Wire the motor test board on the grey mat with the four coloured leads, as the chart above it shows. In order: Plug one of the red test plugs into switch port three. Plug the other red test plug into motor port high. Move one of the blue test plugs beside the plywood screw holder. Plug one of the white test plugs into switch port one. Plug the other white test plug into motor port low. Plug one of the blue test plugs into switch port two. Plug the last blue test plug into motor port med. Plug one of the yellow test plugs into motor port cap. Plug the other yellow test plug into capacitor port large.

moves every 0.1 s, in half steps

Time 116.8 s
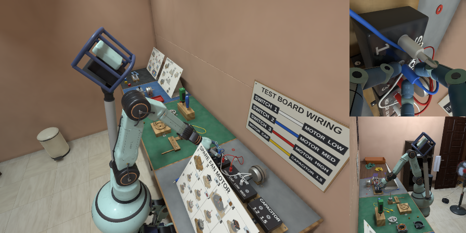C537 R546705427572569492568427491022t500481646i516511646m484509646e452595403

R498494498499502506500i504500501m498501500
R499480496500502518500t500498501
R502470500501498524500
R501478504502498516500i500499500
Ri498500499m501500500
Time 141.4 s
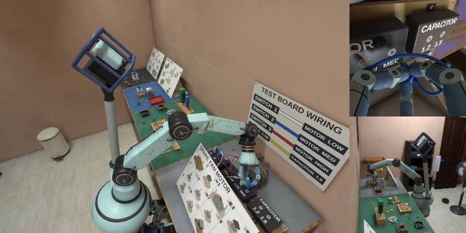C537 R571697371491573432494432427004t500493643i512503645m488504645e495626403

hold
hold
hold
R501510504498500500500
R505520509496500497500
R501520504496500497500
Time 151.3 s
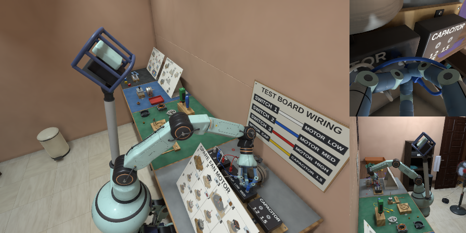C537 R572703373492572431493430429000t500497642i511502645m490503645e496628404

R500510500
hold
Rm514494492
hold
Rt500496505i498502502m501501502
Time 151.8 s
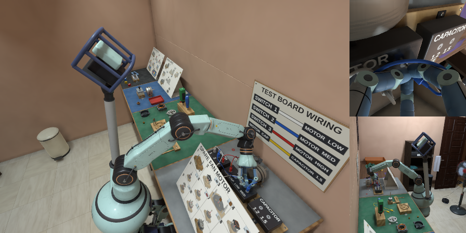C537 R572704373492572431493430428000t500496642i509502645m492503645e496628404

hold
Rt500498504i496501501m503500501
Rt500502501i499502499m501501499
Rt500492501i501502499m499502499
R500498500t500490500
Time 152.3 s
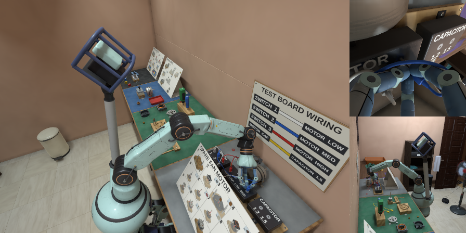C537 R572704373492572431493430428005t500492646i511505647m490506647e496628404

R500496500t500486500i503503499m497502499
Rt500485500i507506500m493504500
Rt500487500i508507500
Rt500491500i507506501
R500500498502500500500t500494500i505504500
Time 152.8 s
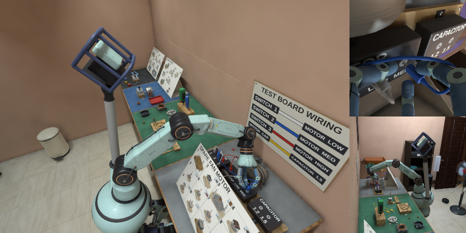C537 R572703373492572431493431428028t500475645i519511646m483510646e496628404

R499498492506502499500t500503499i494496497m507496497
R500494488511504495500t500510498i486491494m513492494
R498496486t500514496i482489492m516491491
R498498488t500508498i490494496m509495496
Rt500502500i492498498m507499498
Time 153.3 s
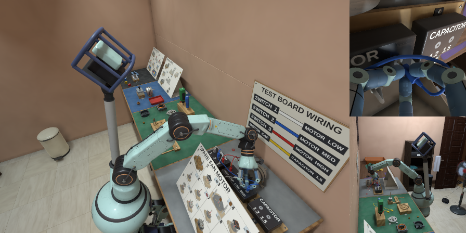C537 R571703370492576435491434425009t500487642i512504644m489502643e495626402

R500500498t500499501i493499498m506500498
Rt500502500i490497496m510498496
Rt500505498i486495493m513496493
R500502500t500505498m514496493
R499502504t500504498i486495493
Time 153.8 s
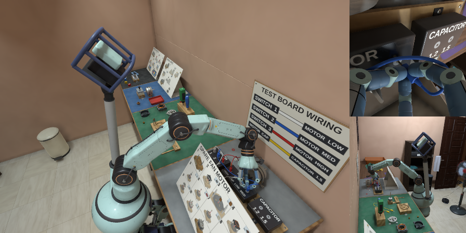C537 R571702370492576435491434425006t500490642i512503644m489501644e495626402

R499504506i486496493
R501506504
R501510504t500501500i485496493m514497493
R500512502
R500512502
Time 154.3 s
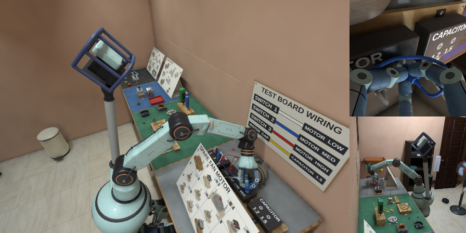C537 R571704371492575435490434425004t500492641i511503644m489501644e495627402

Rt500501500i485495493m515496493
R500506500
hold
Rt500502499i484495492
hold
Rm516496492
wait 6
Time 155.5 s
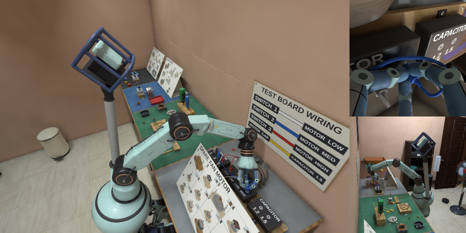C537 R571704371492575435490434425004t500492641i511502645m489501644e495627402

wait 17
Rm515495492
Rt500499501i488497494m512497495
Rt500494503i497502499m502502499
Rt500489505i504506502m495507502
Rt500489504i506507502m493508502
Rt500491503i506507502m493509502
R500500500i505506501m496505501
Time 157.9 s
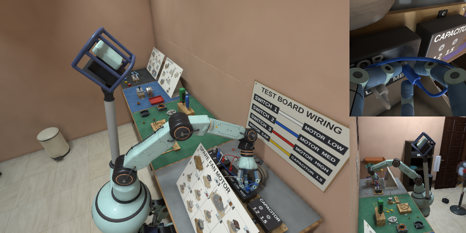C537 R571705371492576435491434425022t500482646i517509647m482510647e495627402

Rt500495501m499502500
Rt500495502m501500500
R500492500508500499500t500495502m501499500
R500482498516500498500
R501476496520500499500
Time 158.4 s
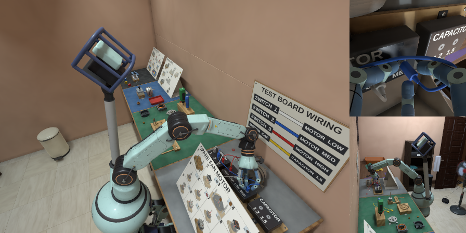C537 R571702371493580441490441420027t500477648i519512647m483510647e494625401

R501474496520502499500t500502499i500500499
R500480498514502498500t500503499i500499500
hold
hold
Rt500504500i498500501m503498500
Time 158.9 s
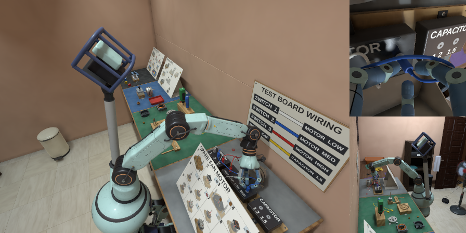C537 R571699371493585448489448416023t500480647i517509646m483510647e492622399

Rt500506500i496498501m504498500
Rt500506500i496498500m505498500
Rt500506500i495497500m505497500
Rt500502499i497498499m502499499
Rt500507496i491495495m509495495
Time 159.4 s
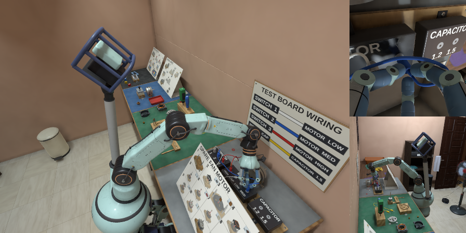C537 R571699371493585448489447416009t500488646i511506646m489507646e492622399

Rt500512494i485492491m514492491
Rt500512494i485491491m515491491
Rt500506497i488494493m511494494
hold
Rt500506497m511495494
Ri488495493
Rm512495493
hold
R498502498
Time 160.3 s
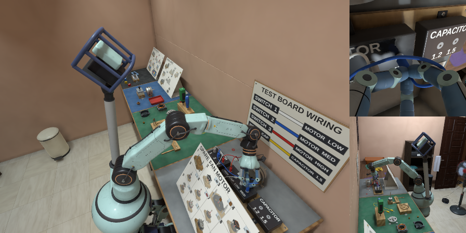C537 R571699371493585448489448416000t500493644i508503645m492503644e492622399

hold
hold
R500514500m511495494
R502524502i487494493m512495493
R502526502t500506497i486493492m513493493
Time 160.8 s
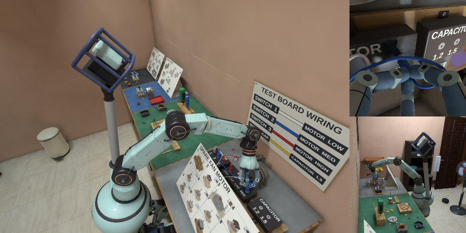C537 R571700371493585448488447416000t500495643i508504645m492504644e492623399

R502528500i488493493m511494494
R500526500t500501500i493496497m506497497
Rt500498501i496497498m504498498
R501512496i495496498
R499502494
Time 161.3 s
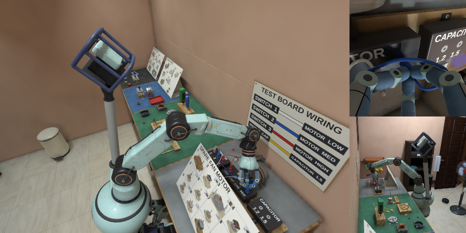C537 R571702372493585447488447416002t500494644i509506645m491506645e493623399

R499498494
R499496496502500500500
Rt500501500
Rt500502499i494498497m506499498
Rt500503498i492497496m507498497
Rt500504498i491497495m508497496
Rt500504498
R500500500t500501500i495499497m504500498
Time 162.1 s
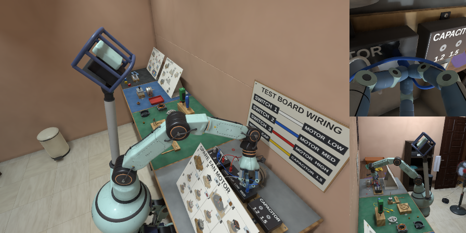C537 R571701371493585448489448415001t500493644i508503645m492503645e493623399

Rt500494501i502503500m497504500
Rt500489502i508506501m492506502
Rt500490502i508507502m492507502
Rt500494501i508506502
Ri506505501
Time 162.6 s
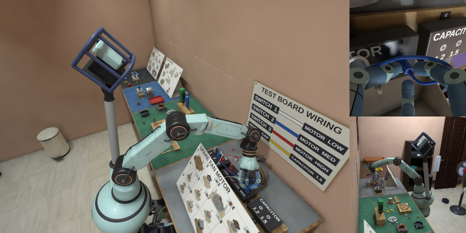C537 R571701371493585448489448415021t500482646i516509646m484510646e493623399

Rm499500500
Rt500496500i507505500m497501500
R500494502
R502486502i506504501
R503474506m499501500
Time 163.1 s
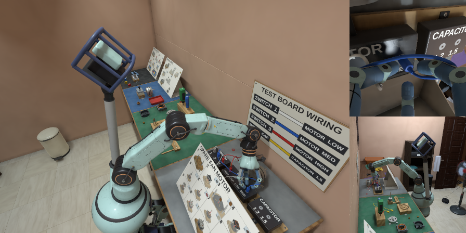C537 R571700372493585448489448415029t500478646i520511646m481511647e492622399

R503464510
R502452512
R502440516500498502500
R488426533498494512500
R467424548497488524500i500501500
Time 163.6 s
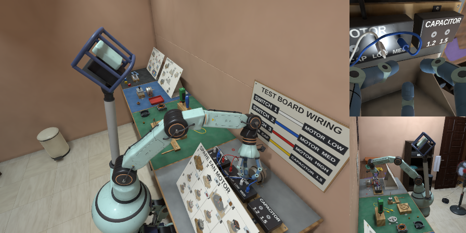C537 R569684378489585448495447415032t500478646i523514647m480511647e491621401

R453436564500484530500i497498500
R444454573504484533500
R439470581506484531500i497498500
R436482584510484530500
R436492586512486530500
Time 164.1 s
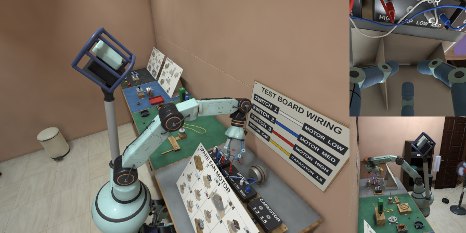C537 R553675399475583449522454414029t500478646i520512647m480511647e486617408

R436498586514486528500
R438502589518486529500
R438504589521488527500
R442508591523488525500
R444512591525488523500
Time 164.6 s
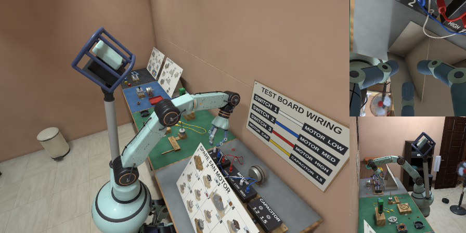C537 R537676423461583460542477412029t500478646i519512647m480511647e482615414

R447514594527488524500
R451514594527488522500
R455516595530490520500
R459516597532490518500
R463518600532490516500
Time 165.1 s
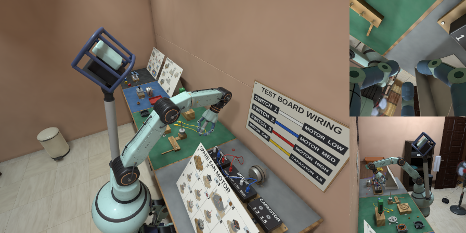C537 R524680450450583476553508416029t500478646i519512647m480511647e481617421

R467522600534490515500
R472524601535490513500
R476524602535490511500
R476526602535490507500
R476528602536490505500
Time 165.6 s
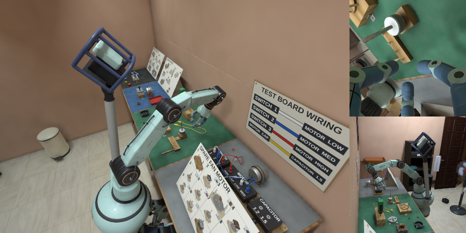C537 R517686478444583496560538430029t500478646i520512647m480511647e482622429

R475530600536490505500
R473532599538490503500
R469536597538492503500
R464538592536492501500
R454546585538492501500
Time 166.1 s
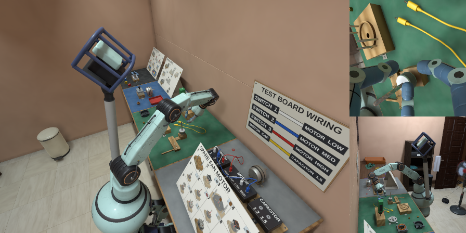C537 R508695505441579517565559452029t500478646i520512647m480511647e482627437

R448550576538494503500
R453544552530496502500
R462534531520498501500
R478520513512498500500
hold
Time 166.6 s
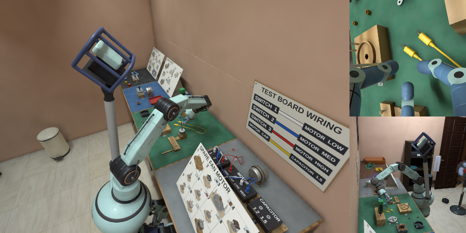C537 R498704515439573530566568468029t500478646i519512647m480511647e479627439

hold
hold
R476516515500496502500
R452532528500492502500
R452538528500492500500
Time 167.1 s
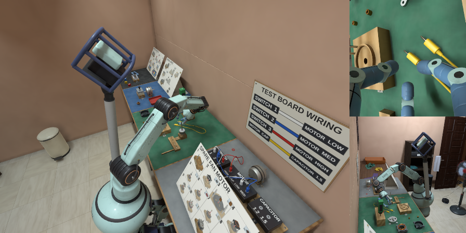C537 R492708519437573528566569470029t500478646i519512647m480511647e478628441

R463536521500492500500
R476534513500492500500
R485534508500494500500
R491532505
R494528503
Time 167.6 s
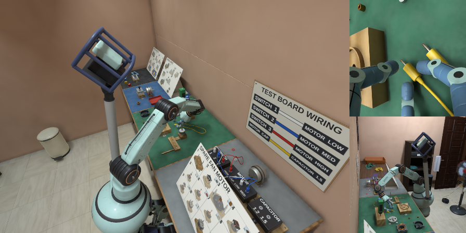C537 R487717522436573525568568474028t500478646i519509646m480511647e478632446

R498520502
R498518500i502504501
Ri504507502
R496512501i506509503
Ri507510503
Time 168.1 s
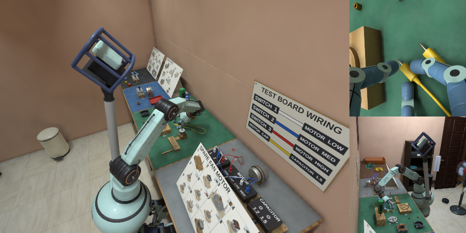C537 R487719521437573526569568474025t500478646i517503644m481511646e478632446

Ri508511504
Ri508513504
R496508503i508514504
R496504503t500504500i501511503m504498500
Rt500503499i497506501m504497498
R498510502t500507498i491500498m509495496
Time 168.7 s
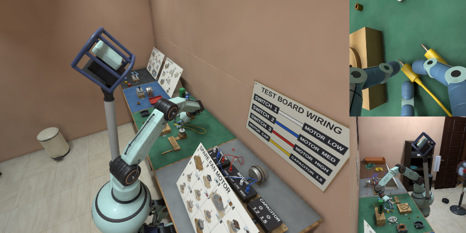C537 R486718521437573526569568474022t500480646i516505645m483510646e478632446

Rt500510495i487496494m513492493
Rt500511495i488497494m513493493
Rm511494495
Rt500503499
R500502500
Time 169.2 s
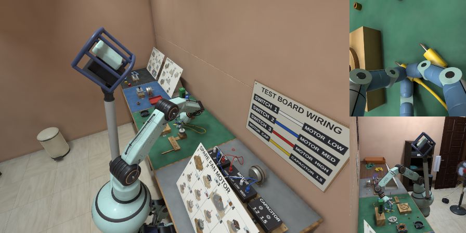C537 R486719522436573525568568474005t500491641i510500642m488505643e478633446

Rt500496502i498504501m503500499
Rt500492504i502507503m498503501
Rt500495503i500506502m501502501
Rt500503499i493501498m507498497
Rt500508496i490498495m511495494
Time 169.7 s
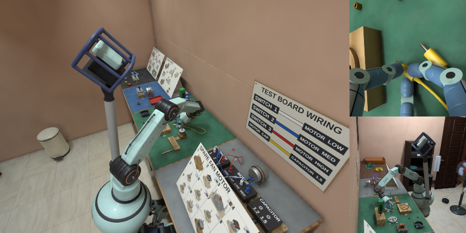C537 R486719521436573525568569474009t500486645i511502643m488506644e478633446

hold
Rt500501499i493501497m507497496
Rt500501500i491500496m509497495
Rm510497495
Rt500502499i490499495
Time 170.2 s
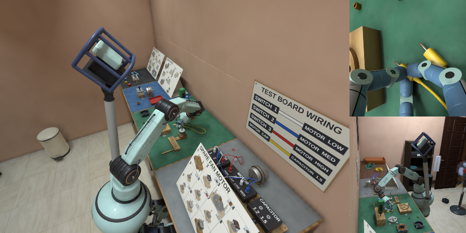C537 R486719521436573525568568474005t500491642i511501643m489504643e478633446

Rm510496495
hold
hold
hold
hold
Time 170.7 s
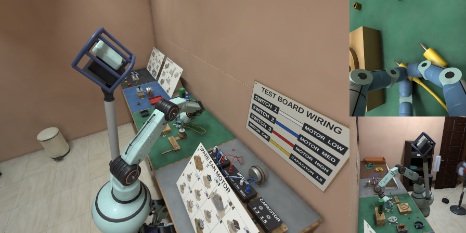C537 R486719521436573525568568474004t500492642i511501643m489503643e478633446

hold
hold
hold
hold
Rm510498495
